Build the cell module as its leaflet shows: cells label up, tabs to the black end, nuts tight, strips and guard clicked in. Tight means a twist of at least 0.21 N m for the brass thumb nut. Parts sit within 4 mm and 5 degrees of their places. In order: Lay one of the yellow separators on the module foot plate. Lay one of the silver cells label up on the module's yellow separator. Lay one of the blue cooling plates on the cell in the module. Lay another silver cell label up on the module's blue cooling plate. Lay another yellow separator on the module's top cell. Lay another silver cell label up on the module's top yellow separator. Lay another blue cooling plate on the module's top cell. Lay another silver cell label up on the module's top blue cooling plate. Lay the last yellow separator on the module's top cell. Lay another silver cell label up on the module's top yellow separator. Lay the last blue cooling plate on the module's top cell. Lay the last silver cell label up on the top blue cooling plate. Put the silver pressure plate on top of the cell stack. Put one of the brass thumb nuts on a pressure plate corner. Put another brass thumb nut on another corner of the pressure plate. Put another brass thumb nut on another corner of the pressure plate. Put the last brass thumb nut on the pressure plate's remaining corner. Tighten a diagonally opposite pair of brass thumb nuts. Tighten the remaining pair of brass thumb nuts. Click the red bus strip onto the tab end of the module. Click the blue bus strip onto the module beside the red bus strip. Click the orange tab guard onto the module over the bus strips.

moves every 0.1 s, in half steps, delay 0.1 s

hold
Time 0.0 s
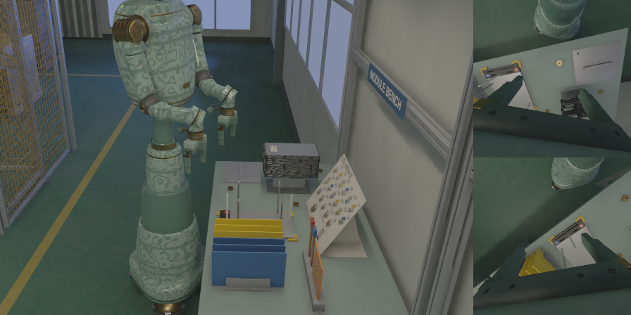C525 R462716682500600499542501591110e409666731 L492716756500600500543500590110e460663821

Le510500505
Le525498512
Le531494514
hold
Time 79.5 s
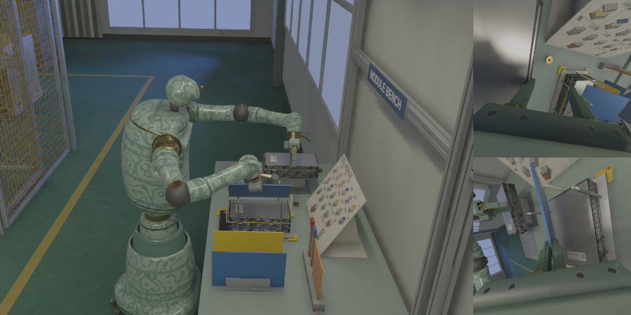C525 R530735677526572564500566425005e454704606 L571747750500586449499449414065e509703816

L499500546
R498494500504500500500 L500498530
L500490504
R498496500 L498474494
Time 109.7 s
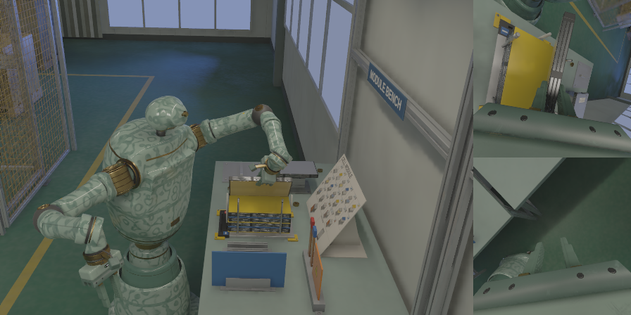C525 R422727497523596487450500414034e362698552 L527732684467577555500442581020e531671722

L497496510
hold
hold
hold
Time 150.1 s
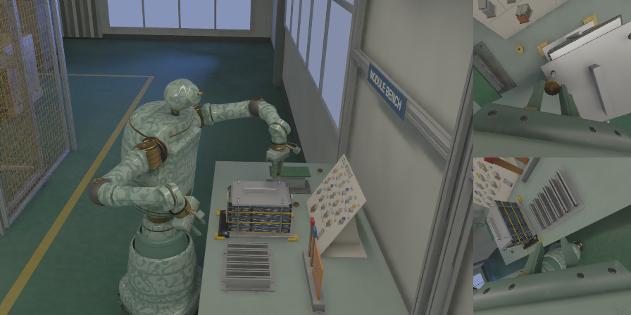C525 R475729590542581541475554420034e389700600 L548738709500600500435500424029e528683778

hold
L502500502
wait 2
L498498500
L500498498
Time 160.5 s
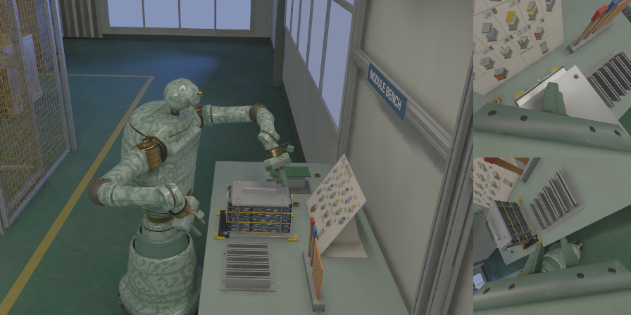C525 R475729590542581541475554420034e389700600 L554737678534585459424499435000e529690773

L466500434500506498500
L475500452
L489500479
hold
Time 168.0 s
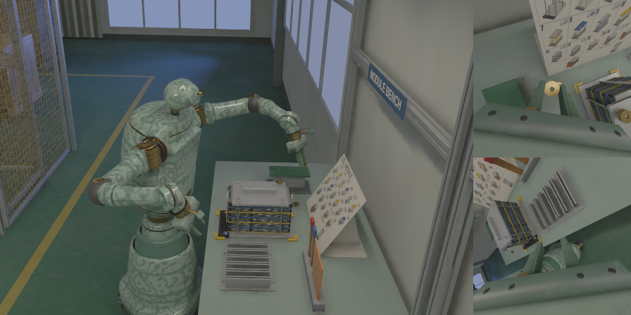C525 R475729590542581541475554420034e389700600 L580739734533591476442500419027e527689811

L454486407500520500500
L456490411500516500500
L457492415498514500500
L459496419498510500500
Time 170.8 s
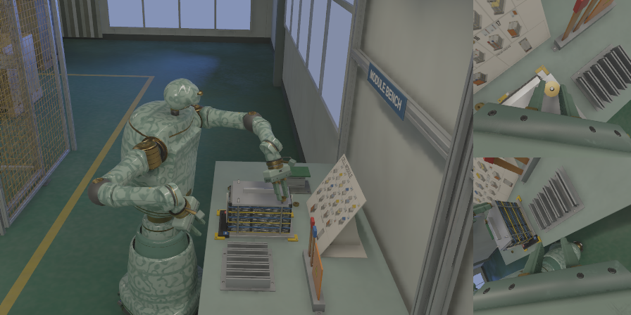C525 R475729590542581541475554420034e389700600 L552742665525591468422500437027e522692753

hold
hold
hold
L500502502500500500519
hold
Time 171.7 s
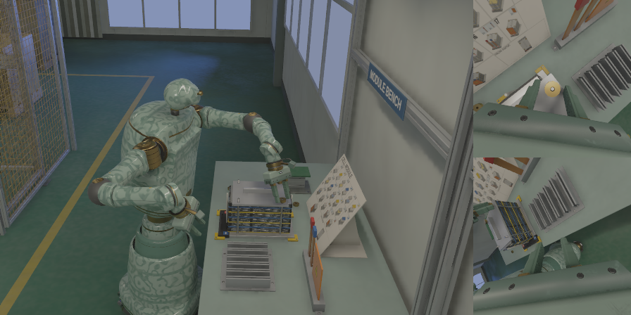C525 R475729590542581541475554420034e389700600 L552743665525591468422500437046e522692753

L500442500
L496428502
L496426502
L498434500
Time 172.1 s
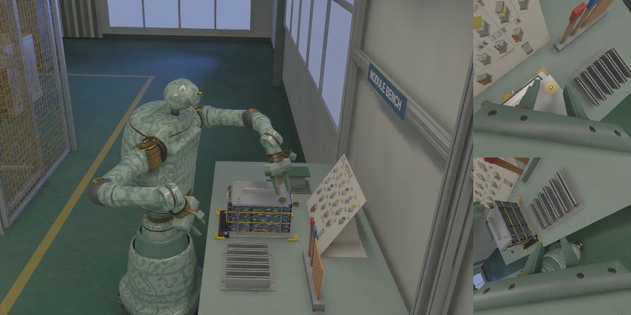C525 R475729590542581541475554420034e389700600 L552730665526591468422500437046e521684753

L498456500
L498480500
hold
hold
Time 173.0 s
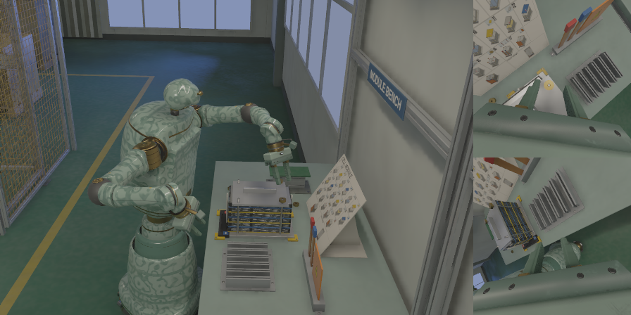C525 R476729589541581541476554419034e391700596 L552723664526591468423500436046e518681750

B504469523
B505462529
B506457533
L500500500 B506453536
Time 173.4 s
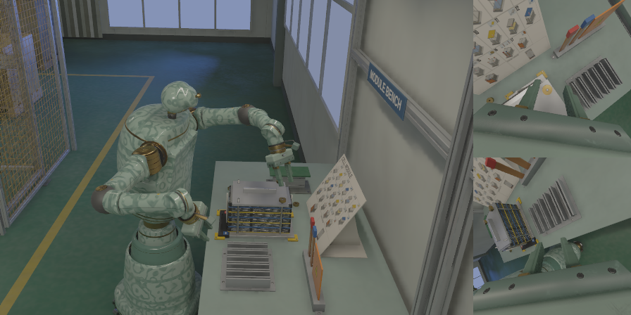C525 R485729579538581545482554418034e400700578 L555723661528591470428500431046e514681743

B507450538
B507448539
B507448539
B507449539
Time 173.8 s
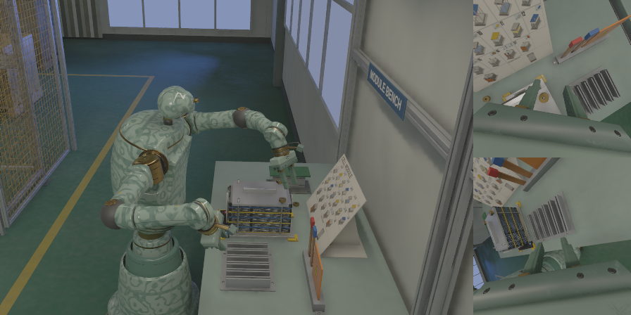C525 R499729566532581549492554416034e416700556 L560723656532591474437500423046e509681733

B507452537
B506456534
B505461529
B504467524
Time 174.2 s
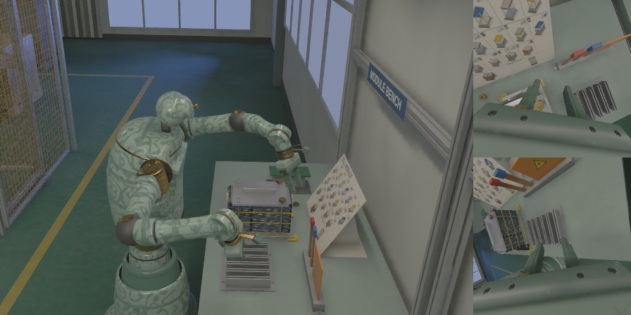C525 R514729556527581552501554416034e431700538 L565723652534591478445500416046e506681724

B503474520
B503482514
B502490507
hold
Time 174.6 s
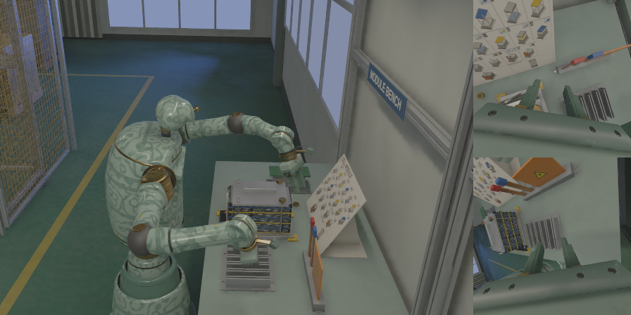C525 R522729552524581554505554416034e439700530 L567723650535591479450500413046e505681720

hold
hold
hold
hold
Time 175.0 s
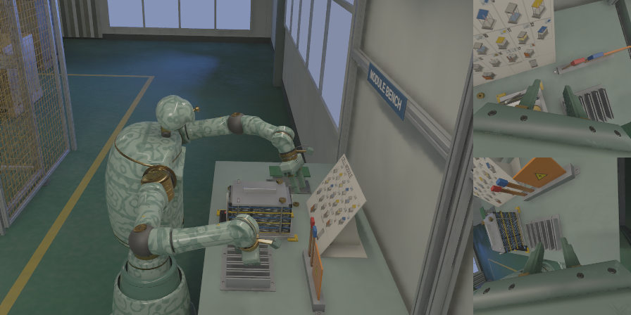C525 R522729552524581553505554416034e439700530 L567723650535591479450500413046e505681719

hold
hold
L482500529500494502504
L466500558502488504500
L452498585501482508500
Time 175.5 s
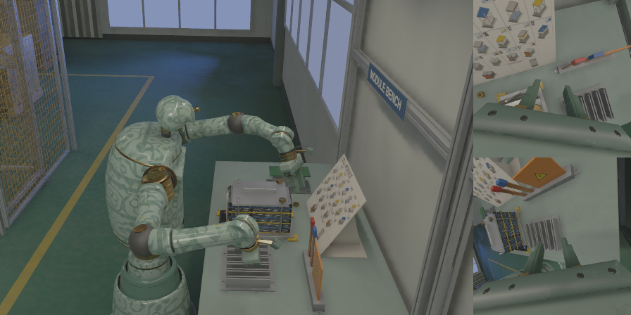C525 R522729552524581554505554416034e439700530 L565723654535592481453500412050e505679727

L441498600501478510500
L437500606503476510500
L437500608503476512500
L437500608503476512500
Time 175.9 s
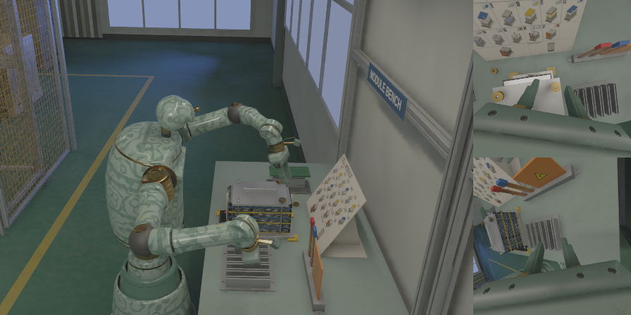C525 R522729552524581554505554416034e439700530 L552723675532594487468498405050e501676750

L435502608503476512500
L435500608503476512500
L435500608503476512500
L437502608505476512500
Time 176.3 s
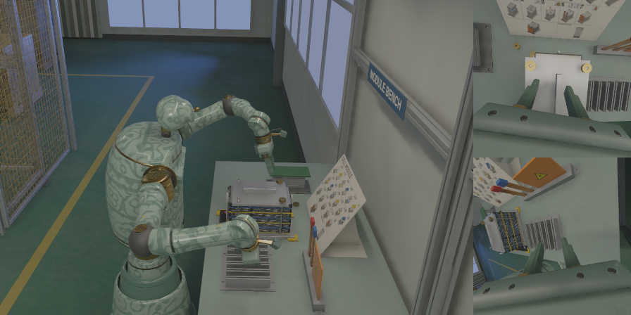C525 R522729552524581554505554416034e439700530 L538723699527596494486497401050e492675770

L437506608505474512500
L437518604503474512500
L439534600501474512500
L444554593501474512500
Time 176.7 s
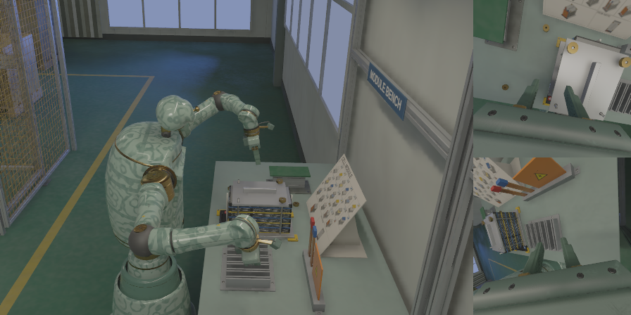C525 R522729552524581554505554416034e439700530 L524726721520598500505499400050e478679788

L448570585501476512500
L451580579499476512500
L453586575499476510500
L455586573499476510500
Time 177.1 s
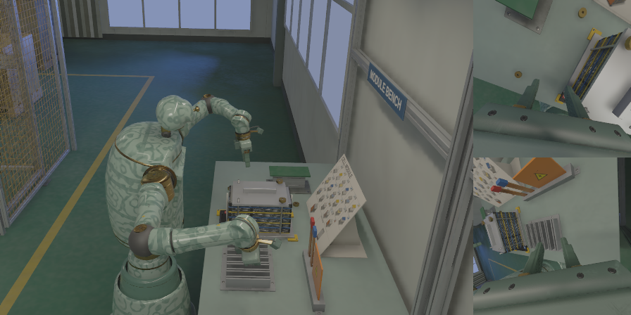C525 R522729552524581554505554416034e439700530 L513742739511599502524499403050e464690799

L455586571499476510500
L455586571497476510500
L455584569497476510500
L462582562497480508500
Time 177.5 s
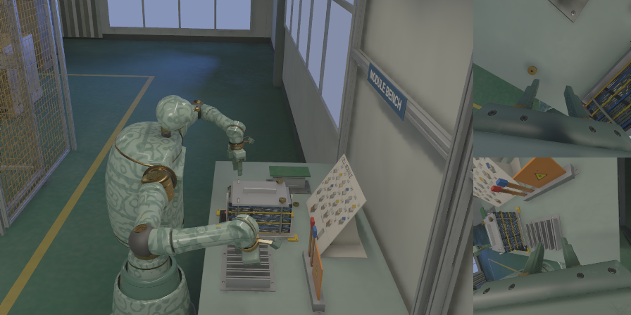C525 R522729552524581553505554416034e439700530 L503761755504600501541499409050e448699806

L471578548500486504500
L480572533500492502500
L489566517
L496558506
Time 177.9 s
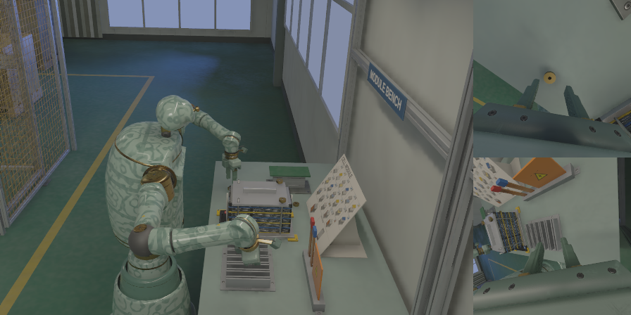C525 R522729552524581553505554416034e439700530 L497778764500600500550500413050e443703807

L500548500
L500528500
L500508500
hold
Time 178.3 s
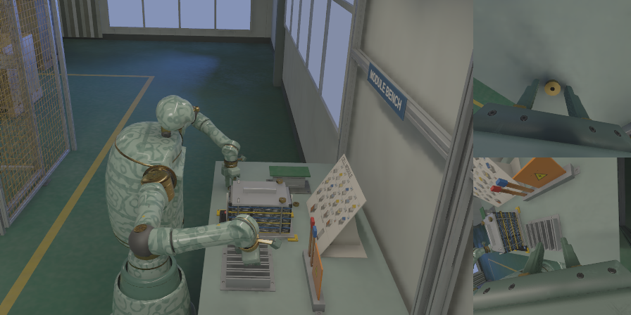C525 R522729552524581553505554416034e439700530 L497787765500600500550500413050e444704806

hold
L500498500500500500460
L500498500500500500460
L500500500500500500460
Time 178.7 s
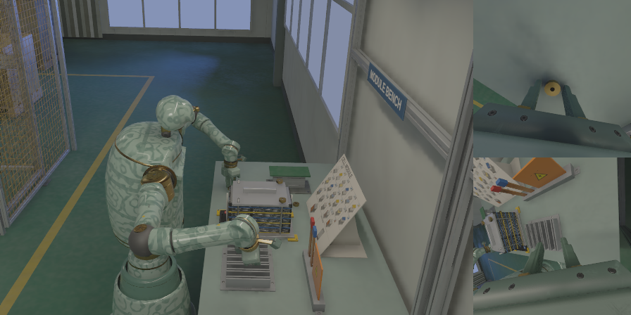C525 R522729552524581553505554416034e439700530 L497787765500600500550500413028e445704806

hold
L498494500
L498472500
L500444496500504500500
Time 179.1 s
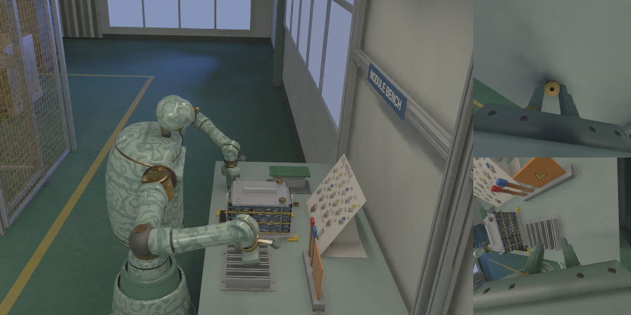C525 R522729552524581553505554416034e439700530 L497785765500600500549500413027e444704806

L499422482500520500500
L498410464500536500500e510474499
L502412440500546502500e534472494
L503416422500550502500
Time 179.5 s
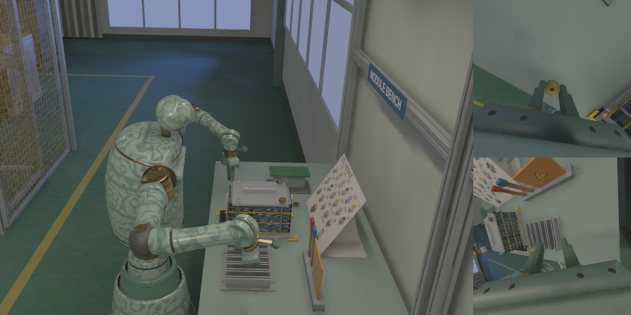C525 R522729552524581553505554416034e439700530 L498766757501600500528500404027e445699806

L503422416500552502500
L504422414500554500500
L504424414500554500500
L504426414500552502500
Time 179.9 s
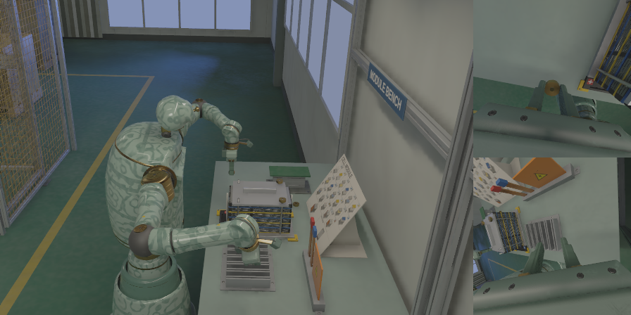C525 R522729552524581553505554416034e439700530 L499749739501600501488501401027e461691801

L504434410498546502500
L504446410498540500500
L504464410500532500500
L504480410500524502500e573472429
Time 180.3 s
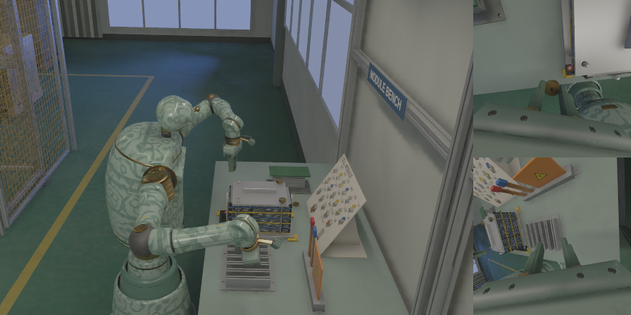C525 R522729552524581553505554416034e439700530 L500738719500600501459501409027e478682788

L504494410498518502500e565480428
L504500412498514500500
L504502414498512500500
L506504412498512500500
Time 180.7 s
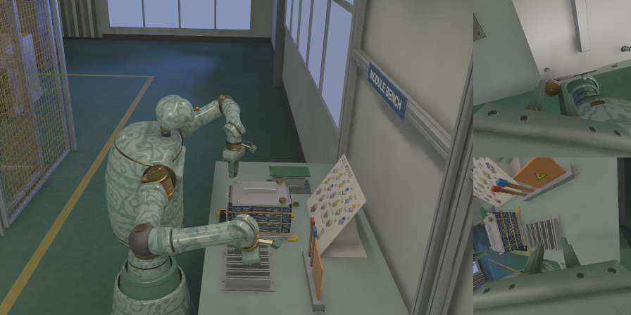C525 R522729552524581553505554416034e439699530 L501737701500600501448501414027e492679772

L506504412498512500500
L504502414498512500500
L504502414498512500500
L504504414498512498500
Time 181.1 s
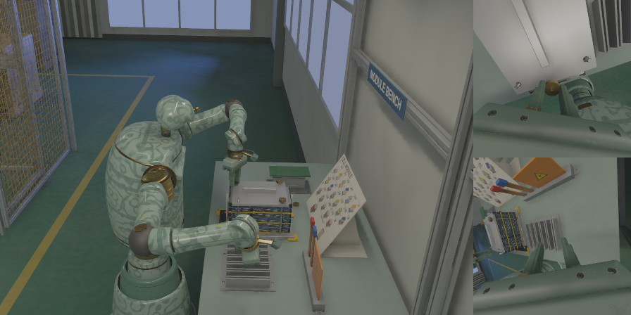C525 R522729552524581553505554416034e439699530 L503738682499600501440500420027e501679754

L503504420498510498500
L502502432498508500500
L501500460
hold
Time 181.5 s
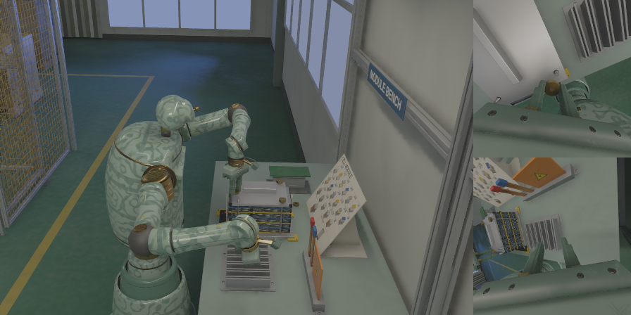C525 R522729552524581553505554416034e439699530 L504738668500600501436500423027e504679741

hold
hold
L509504493
L517506485
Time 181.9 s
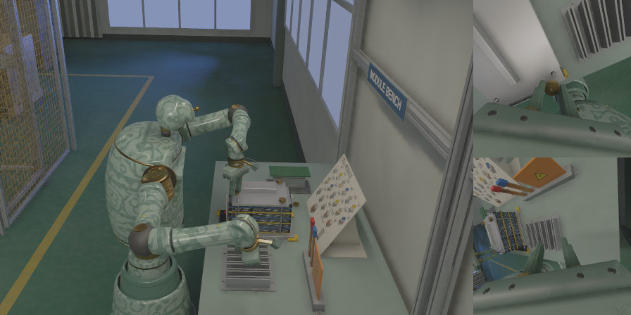C525 R522729552524581553505554416034e439699530 L504739668500600500436500423027e504679740

L515506487
L508508495
L502510498
L500510500
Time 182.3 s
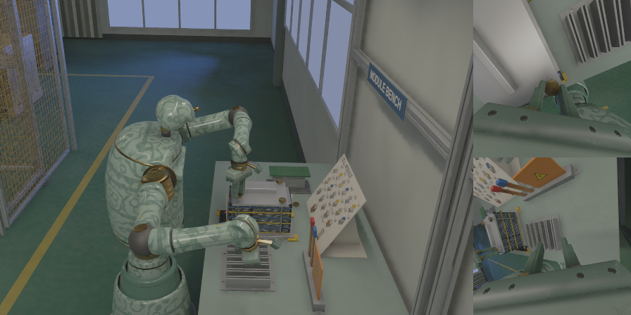C525 R522729552524581553505554416034e439699530 L507741666500600500436500423027e505680738

L500512500
L500512500
L498512500
L498512502
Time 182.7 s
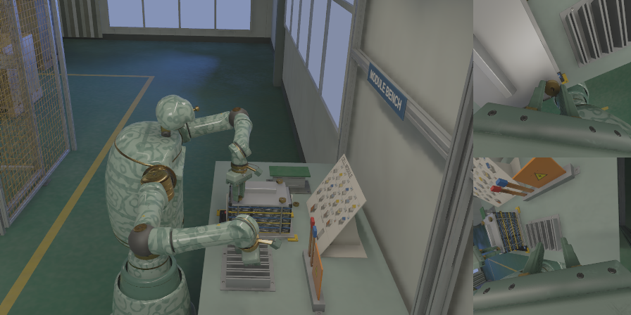C525 R522729552524581553505554416034e439699530 L507744666500600500436500423027e505682738

hold
hold
L500502500500500500523
hold
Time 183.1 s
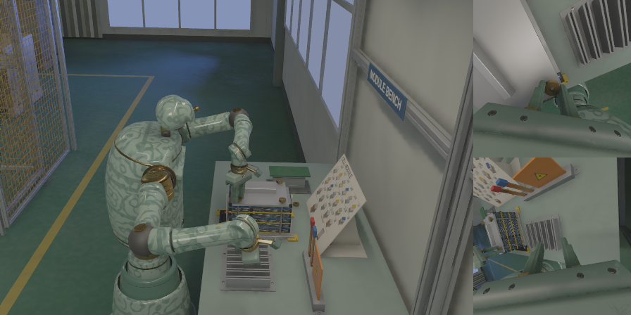C525 R522729552524581553505554416034e439699530 L507744666500600500436500423045e506682738

hold
hold
L502484504
L507458509
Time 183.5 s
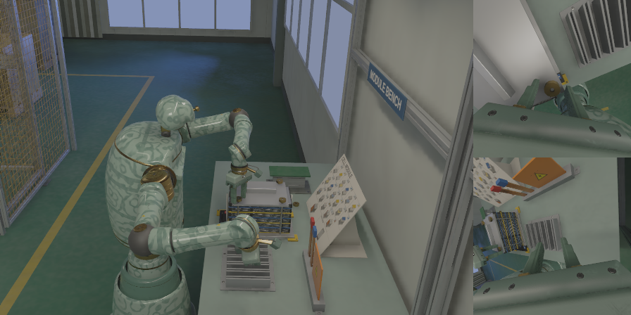C525 R522729552524581553505554416034e439699530 L507743666500600500436500423050e505682738

L528450528500492500500
L558464556498484498500
L581476575496480496500
L587480582498478496500
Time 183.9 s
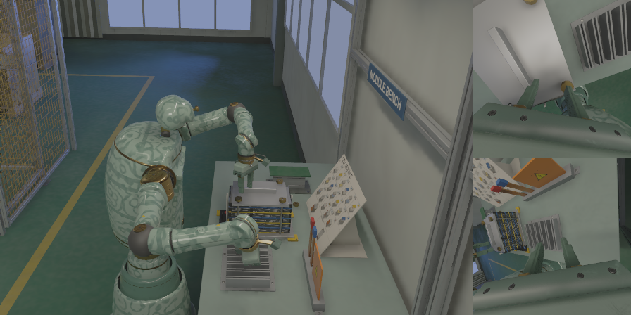C525 R522729552524581553505554416034e439699530 L519735677501600498444499417050e502677749

L587480582498476496500
L587480580498476494500
L589484582498478494500
L591486582498478494500
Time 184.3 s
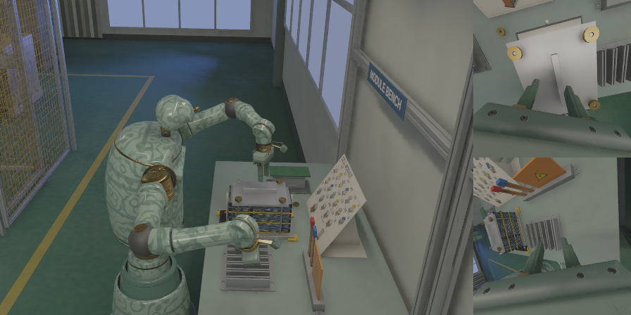C525 R522729552524581553505554416034e439699530 L538731695505600497459499409050e498677759

L589486582500476494500
L589486582500476496500
L589488582500478496500
L589490580500478494500
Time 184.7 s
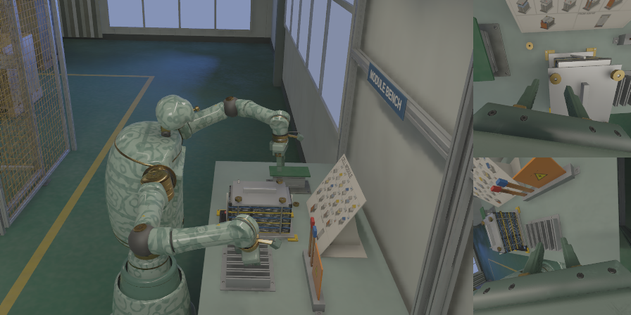C525 R522729552524581553505554416034e439699530 L558728713508600497476499403050e497677761

L583506574500478494500
L570534563500480494500
L551560545500484494500
L529578524500490496500
